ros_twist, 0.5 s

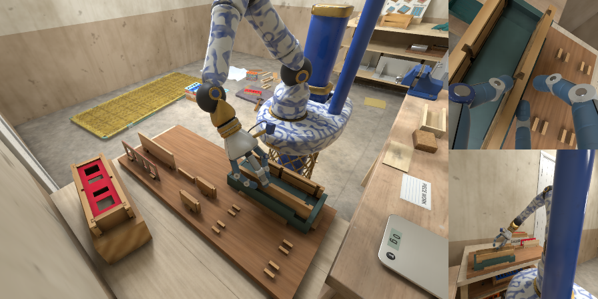R 480 136 115, -2 65 -76, 100 0 -3, 28, tips 0 -22 147, 19 11 147, -20 11 148. Base. Camera 824 308 544, -57 -50 -65, -65 76 -1

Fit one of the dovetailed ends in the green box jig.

twist: {linear: {x: 0.043, y: -0.079, z: 0.075}, angular: {x: -0.39, y: -0.01, z: 0.01}}
gripper: {position: 0.032}
thumb: {thumb_x: 0.000, thumb_y: -0.002, thumb_z: 0.000}
index: {index_x: 0.003, index_y: 0.002, index_z: 0.000}
middle: {middle_x: 0.002, middle_y: 0.001, middle_z: -0.002}
cmd_vel: {linear: {x: 0.000, y: 0.000}, angular: {z: 0.000}}
